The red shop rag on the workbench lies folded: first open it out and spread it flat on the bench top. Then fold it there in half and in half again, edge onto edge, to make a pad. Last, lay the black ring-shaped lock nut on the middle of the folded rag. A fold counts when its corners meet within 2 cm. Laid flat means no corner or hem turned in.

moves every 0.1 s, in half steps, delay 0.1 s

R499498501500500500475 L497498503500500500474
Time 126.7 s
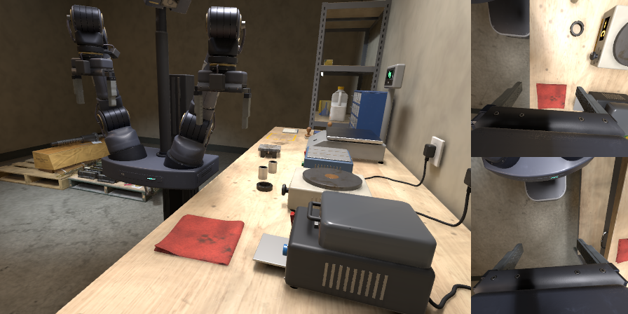C516 R393519459500600500595500470110e360461530 L491526419500600500595500470110e487466498

R507504498500498500500 L496504499
R521514489500492500460 L493516490500498500460
R540528477500486500460 L486532479500498500460
R557538468500482500460 L479546470500498500460
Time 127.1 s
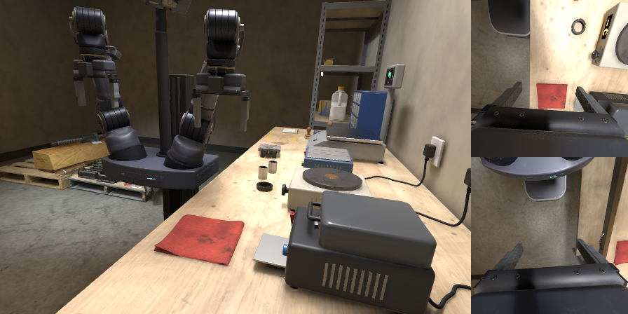C516 R398522456500600500597500475110e364462526 L489529417500600500596500471097e487467495

R568546462499480499500 L475554466499498499460
R575548458499478499460 L473556464499496499460
R575550458499476499460 L472556463500496500460
R576550456499476499460 L472558460500496500470
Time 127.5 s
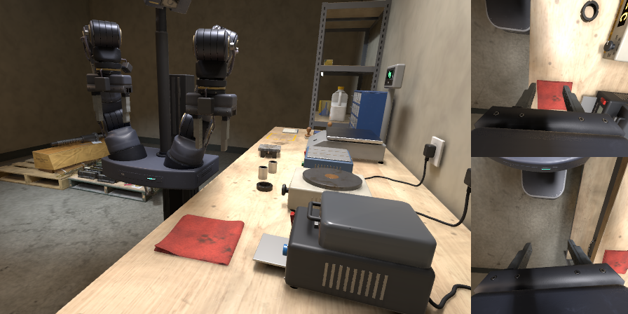C516 R414533447500600500600500491069e374467514 L484542409500600500596500473039e485470486

R573550456494476497460 L473558461
R575552458486476495471 L473558461497496500500
R569546461478478491500 L476552464
R560538468474480490500 L478544471500496500500
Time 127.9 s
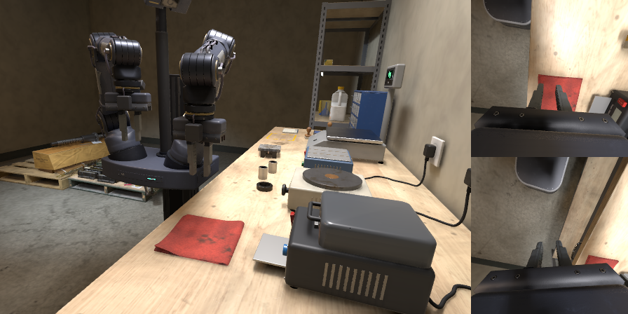C516 R428543438503600494600498507025e382473507 L479553401500600500597500475024e484474478

R550532473470484488500 L481540474
R544528476471486487500 L482534478
R535520480475488488500 L485526484
R525514488483492492500 L490518488497498500500
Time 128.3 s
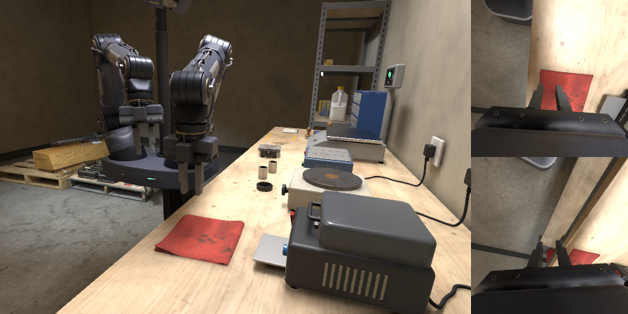C516 R439551431514596474597492521025e385474507 L475563394500600500597500477024e481479469

R513506495490496496500 L494508495
R506502500 L497502500
L499498501500500500500
R497498503499500499500
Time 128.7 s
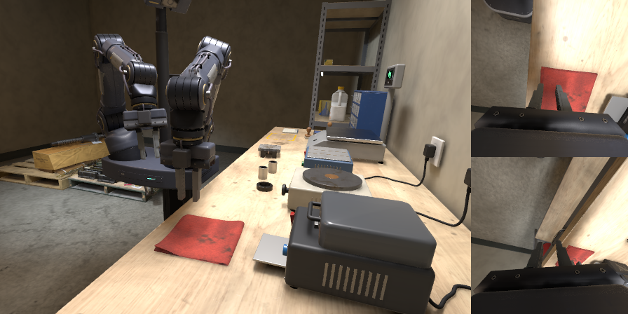C516 R442552430516594470597491523025e386474507 L474564393500600500597500478024e481480468

R497498503
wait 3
L497498503
R496498504 L497496506
hold
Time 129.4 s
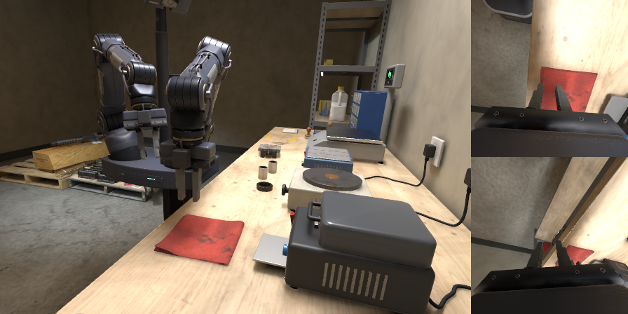C516 R441552430516594470597491523025e385474507 L474564393500600500597500478024e481480468

hold
hold
L500512506
R500498503 L500528508500502500500
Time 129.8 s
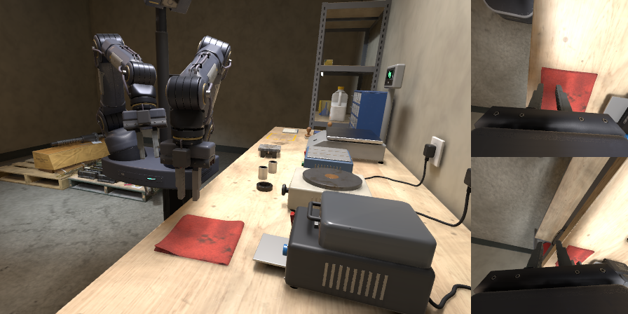C516 R441552430516594470597491523025e385474507 L474564394500600500597500478024e481480468

L502544513
L503550514500502500500
L502544513500502500500
L499534507
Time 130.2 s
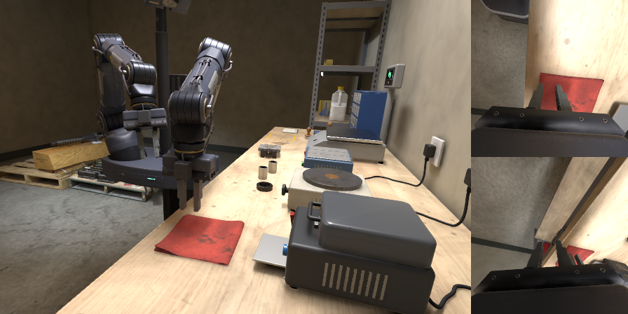C516 R441551430516594470597491523025e385474507 L475573395500600500597500477024e481481467

L499526504
L500520503
L500512503
L500512503
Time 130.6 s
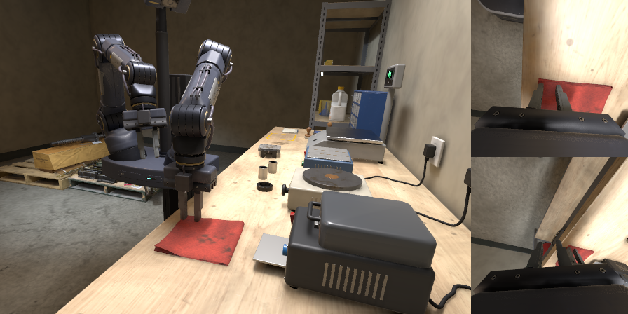C516 R441551430516594470597491523025e386474507 L475578396500600500597500476024e482483465

hold
hold
L500506503
L500500503500500500490
L500500503500500500490
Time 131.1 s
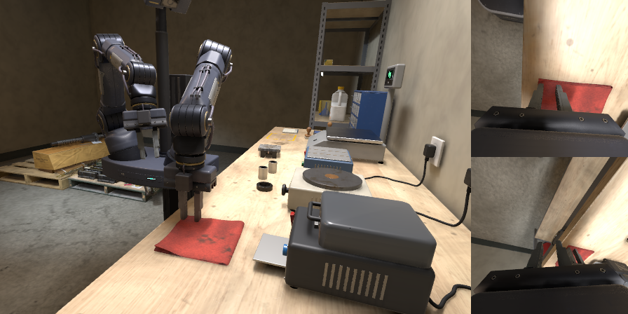C516 R441552430516594470597491523025e386474507 L475578396500600500597500476024e482483465

L500500503500500500490
hold
hold
L499500504500500500493
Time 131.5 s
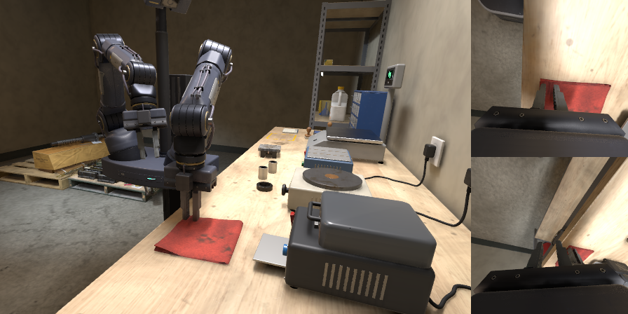C516 R441551430516594470597491523025e386474507 L475578396500600500597500476014e482483465

L497500503500500500493
L499500501500500500495
hold
hold
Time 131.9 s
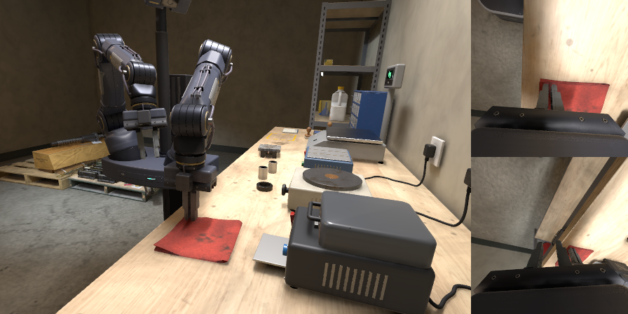C516 R441551430516594470597491523025e386474507 L475578396500600500597500476002e482483465

hold
hold
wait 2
R501500499503500503500 L500482500499504499500
R507502495507498504500 L501462496499508499500
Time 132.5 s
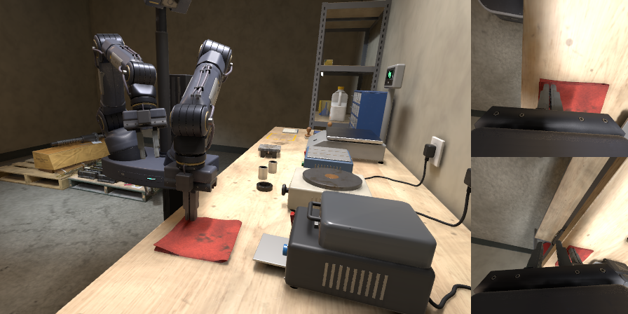C516 R441551430516594470597491523025e385474507 L475578396500600500597500476002e482483465

R519504485516494509500 L509450484500518500500
R529506475523492513500 L516450474500530500500
R533510468522492512500 L520456470500536500500
R534510469517492508500 L519462468500536500500
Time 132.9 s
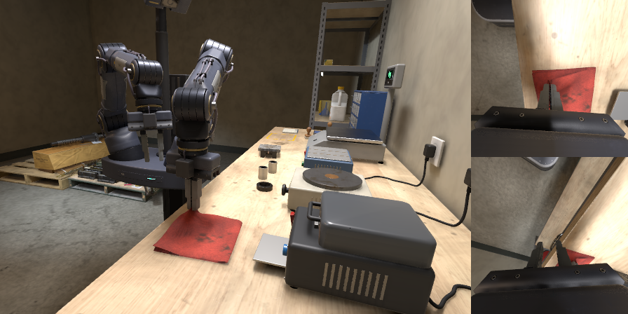C516 R447553424509599485596496527025e395487496 L478567391500600500590500457002e483483465

R531508472506494503500 L516470471500536500500
R529508475496494496500 L517480472500538500500
R529506475488494492500 L517486472500538500500
R529504475486496492500 L517490472499536499500
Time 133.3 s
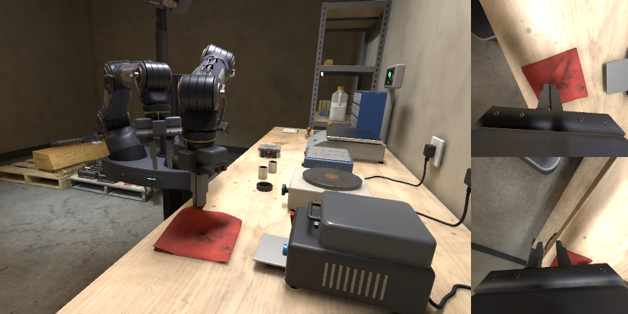C516 R454555418510598485595495532025e401497490 L482563384500600500575500434002e484488461

R530506473484496491500 L517490472499538499500
R529506475484496491500 L517490472500538500500
R529508475484494491500 L516490471500538500500
R529506475484494491500 L517490472500536500500
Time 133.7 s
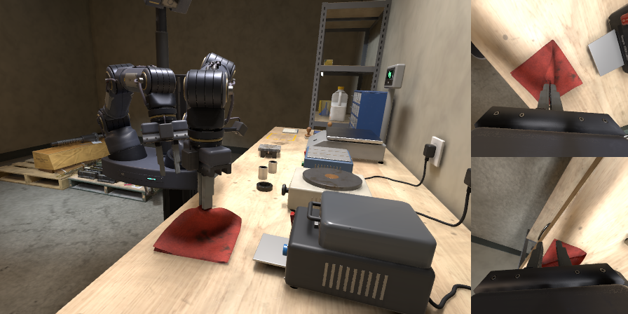C516 R461557412517595475593493536025e403500489 L486561377500600500553500415002e484495455

R527506476487496491500 L517490472499536499500
R525506479488496492500 L515492475499534499500
R521506484490496493500 L509492481500528500500
R514500488491498495500 L507494490500518500500
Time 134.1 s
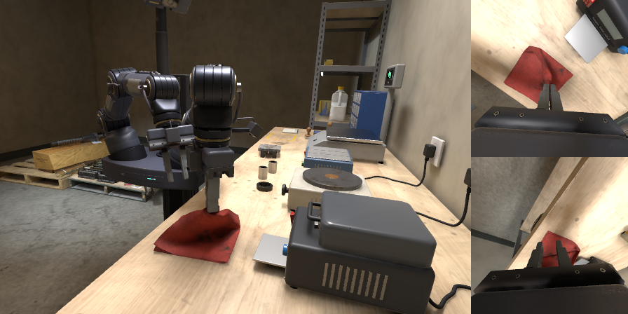C516 R466559407523592468591491539025e404503488 L490559371500600500531500405002e483503450

L503496497
hold
L500498503500502500500
hold
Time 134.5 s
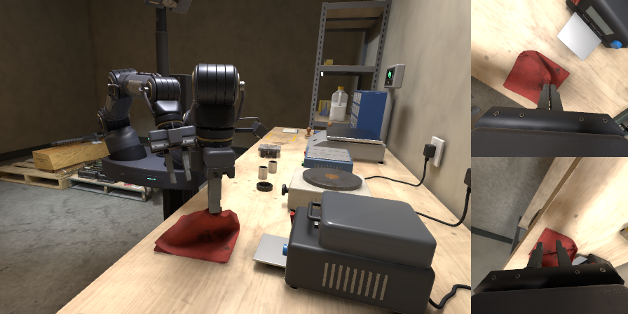C516 R467559406525591466591490540025e405503488 L490559370500600500527500404002e482505449

L497498503
hold
R500502500497500500500
R507514490492500500500 L499498504
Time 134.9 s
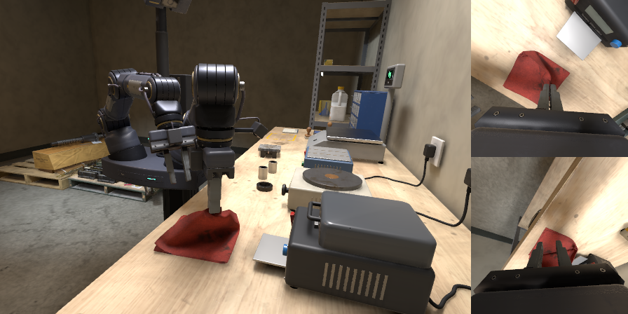C516 R467559406525590465591491540025e405503488 L490559370500600500527500404002e482505448

R513530477486502501500
R521546462480502501500
R525554455476504502500
R523552461479504502500
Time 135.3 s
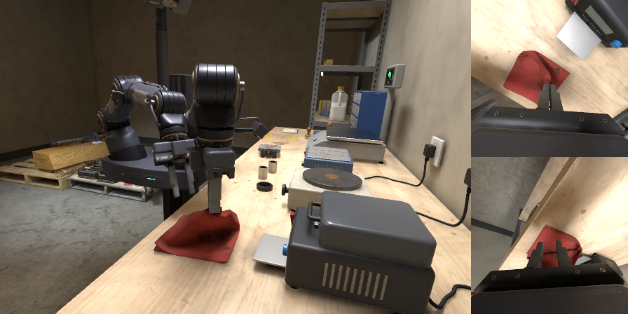C516 R472569398523585453592497539025e410512487 L490559370500600500527500404002e482505449

R516540474486502501500
R507534487492500500500
R500528497496500499500
R497514503
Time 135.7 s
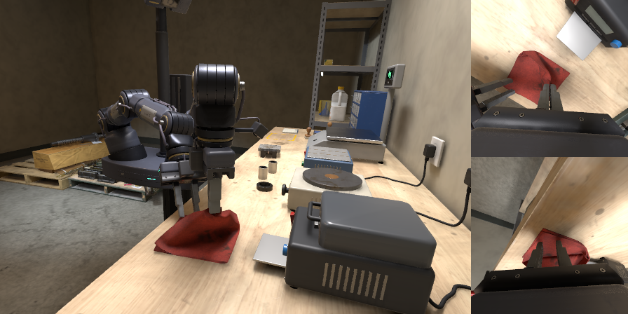C516 R474577394522582447592500538025e413519486 L490559370500600500527500404002e482505449

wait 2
R497502503500500500490
R497502503500500500490
R499502504500500500490
hold
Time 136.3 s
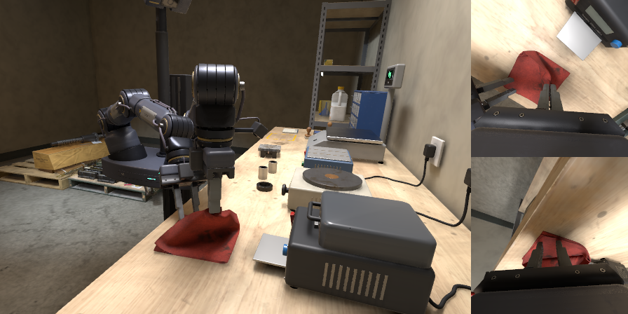C516 R474577394522582447592500538025e413519486 L490559370500600500527500404002e482505448

R496502504501500501491
R496502504501500501492
R496502504500500500492
R497502506500500500492
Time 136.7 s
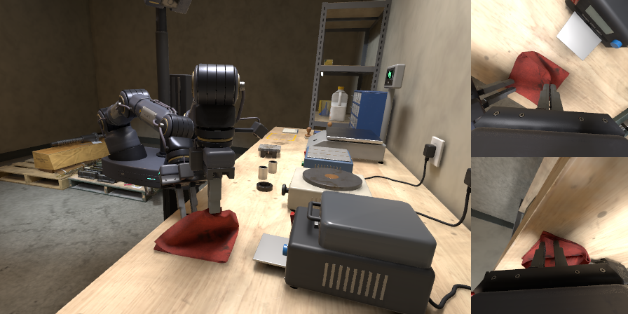C516 R474577394522582447592500538016e413519486 L490559370500600500527500404002e482505448

hold
hold
hold
R496502504501500501495
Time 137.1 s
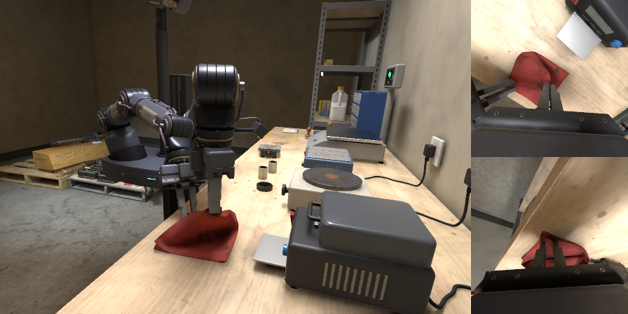C516 R474577394522581447592500539006e413518486 L490559370500600500527500404002e482505448

hold
R497502503
hold
hold
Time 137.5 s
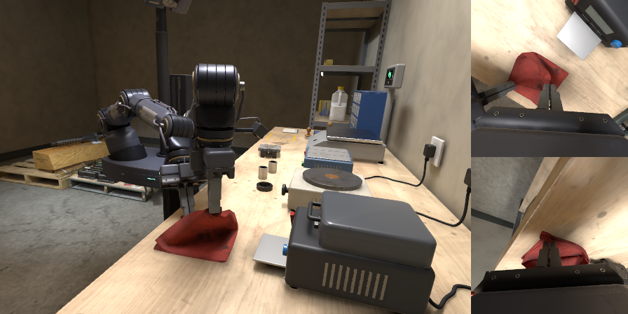C516 R474577394522582447592500539002e413519486 L490559370500600500527500404002e482505448

R496492504503494497500 L500486503494502500500
R497478506503488494500 L499474504490504499500
R496460510504478496500 L502462510489508498500
R496448519504470498500 L505456518490512496500
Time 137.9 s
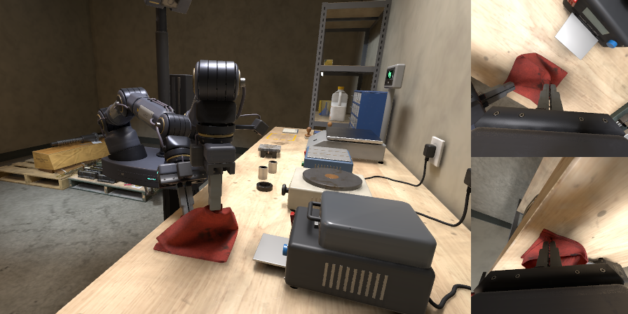C516 R474575394526582449591498542002e411517486 L490557370500600497526497403002e483501451

R492446526502466507500 L512456528496514499500
R491450533499468516500 L517462535501514501500
R493454534498468520500 L521468536504514501500
R493454534496468519500 L521468536506516500500
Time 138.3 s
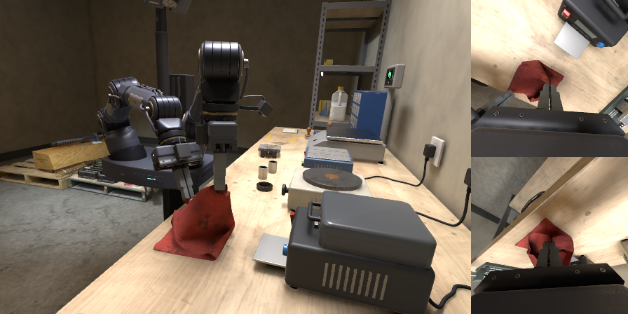C516 R473565398532584457578502562002e406509485 L493548375501600493517493402002e486493458

R491452536496468519500 L520466537506516500500
R490452537496468519500 L518466539504514498500
R490452537496468519500 L521464542503514500500
R490448540496468519500 L523462543503514500500
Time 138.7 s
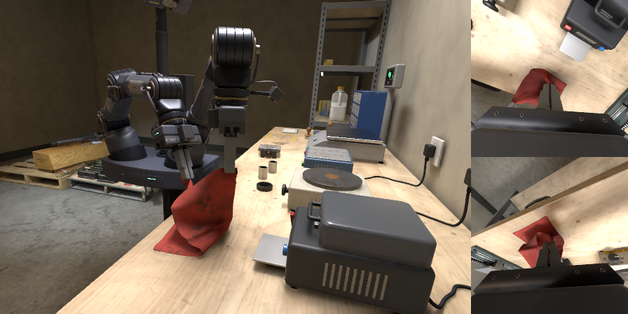C516 R472555405530588462561513579002e404503488 L498542383500600497506497400002e489488463

R490444543496468519500 L524458544503514500500
R488436549496466519500 L527454553503516497500
R486430553496466516500 L532448560500516497500
R485422560496466513500 L535442565499516499500
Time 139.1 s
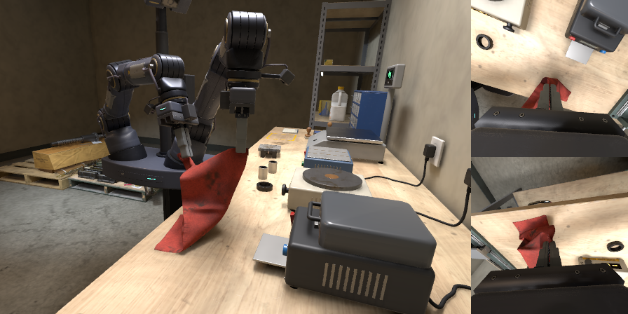C516 R470541415526591467534523591002e401493494 L504532394501600499493499400002e492480474

R484418564496466513500 L539436569499514499500
R484414567496464513500 L541434571497514497500
R484416567496464513500 L539434572496514496500
R484414567496466513500 L541434573496516496500
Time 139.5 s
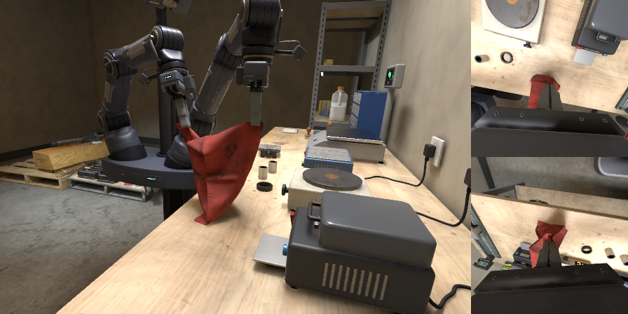C516 R467524428526592471506528596002e396483501 L513519408502600496482497402002e494473487

R485416566496468513500 L539436569497516497500
R485422560498468511500 L536440564498514496500
R486440547497474509500 L529452551498510496500
R490458534497484506500 L518468536499506499500
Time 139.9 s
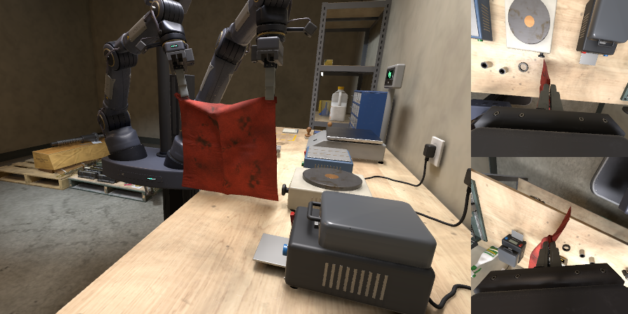C516 R464508440524594474484530594002e395479505 L521507420504600494473495404002e493469496

R496478519500492503500 L509484519500504500500
R499494507
R499500501500500500500
hold
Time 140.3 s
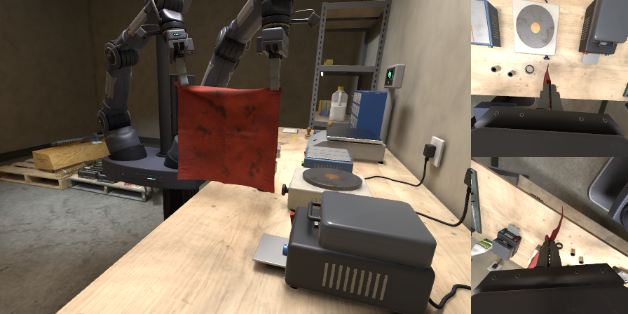C516 R463503444523594476475530592002e396478507 L523503425504600493470495405002e493468498

hold
hold
hold
hold
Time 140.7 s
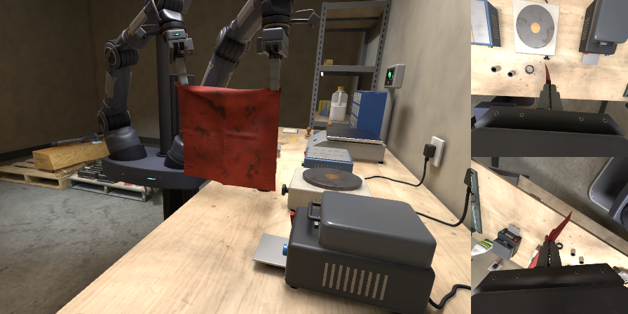C516 R463503444523594475476530592002e395478507 L523503425504600493470495405002e493468498

hold
hold
hold
hold
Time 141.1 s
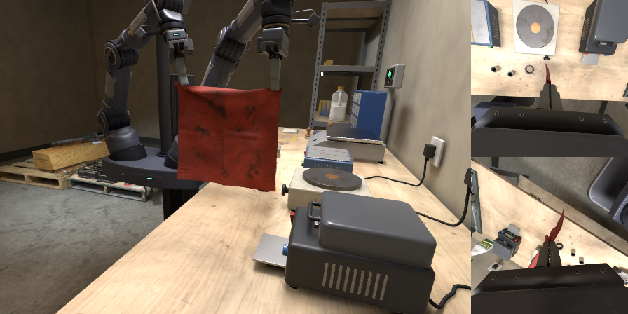C516 R463503444523594475476530592002e395478507 L523503425504600493470495405002e493468498

hold
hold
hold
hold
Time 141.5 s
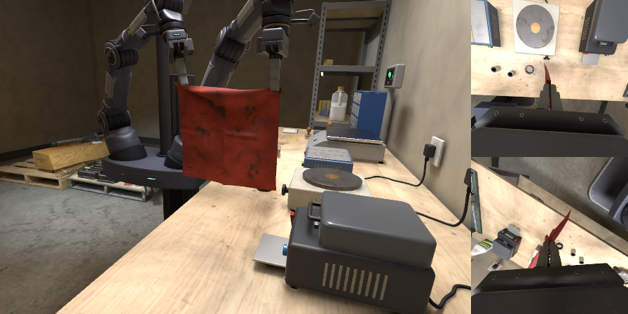C516 R463503444523594475476530592002e395478507 L523503425504600493470495405002e493468498

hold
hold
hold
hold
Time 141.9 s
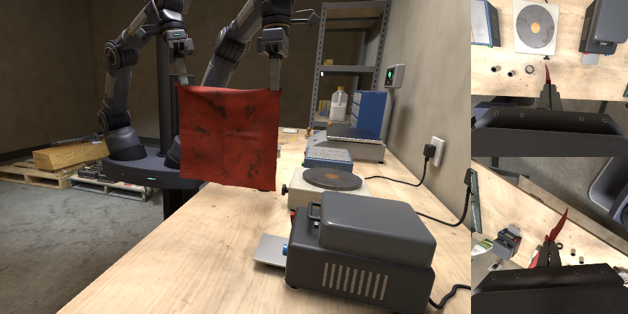C516 R463503444523594475476530592002e395478507 L523503425504600493470495405002e493468498

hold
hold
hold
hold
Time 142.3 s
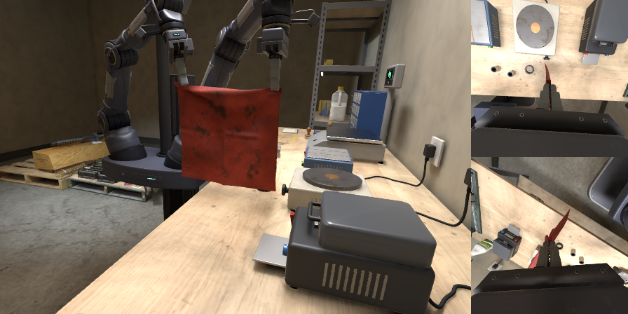C516 R463503444523594475476530592002e395478507 L523503425504600493470495405002e493468498

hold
R499518504504500504500 L499516504504500504500
R497536500509500508500 L497534500510500507500
R491544475503500506500 L491544475510500507500
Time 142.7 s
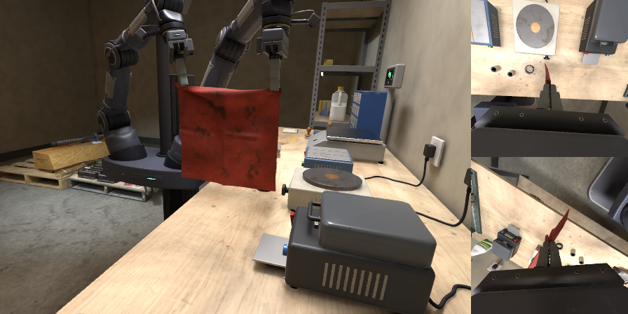C516 R463504444523595476475529592002e396478507 L523504425503600494470496405002e493468498

R481542447494500500500 L481542447506500505500
R472546430489500498500 L473546432500500500500
R473552429487500496500 L473552429494500497500
R475560433486500495500 L476558432491502497500
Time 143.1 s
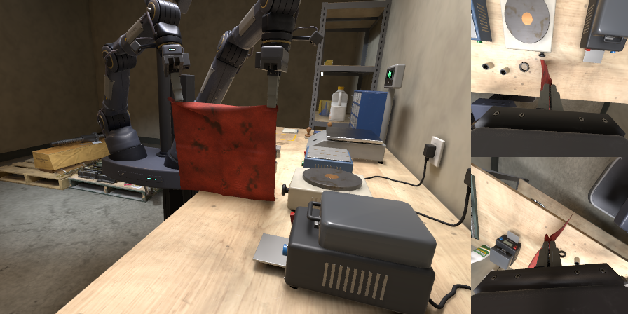C516 R459516432521594474475531592002e393481501 L520516413500600499470499405002e495474486

R476564437486502498500 L478564436489502498500
R478566439487502499500 L478566439489500498500
R479568437487500499500 L476566437489500498500
R478566436487500496500 L478566436486500498500
